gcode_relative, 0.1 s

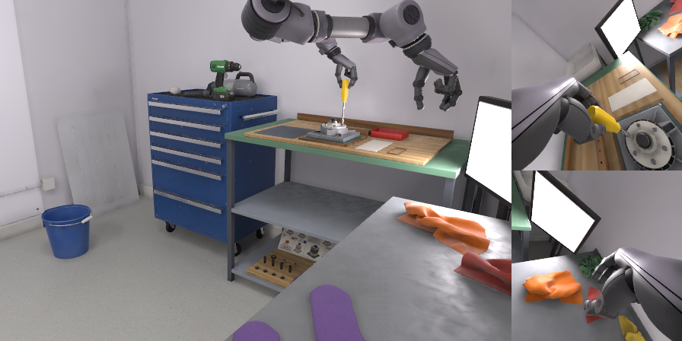R 380 -400 1120, 0 0 -100, 98 -18 0, 41, tips 15 19 124, 23 75 126, 5 75 125, -11 40 66, -27 38 59. L 467 428 1097, 4 2 -100, -83 56 -2, 19, tips 13 -29 124, 22 -65 126, 5 -61 125, -12 -43 56, -28 -40 50. Base. Camera -206 -1330 1243, 15 95 -29, 99 -15 1

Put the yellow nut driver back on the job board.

T1 G91 G1 X0.0 Y0.0 Z0.0 A0.0 B0.0 C0.0 S41.7
T2 G91 G1 X0.2 Y0.0 Z0.9 A0.0 B0.0 C-0.5 S3.6
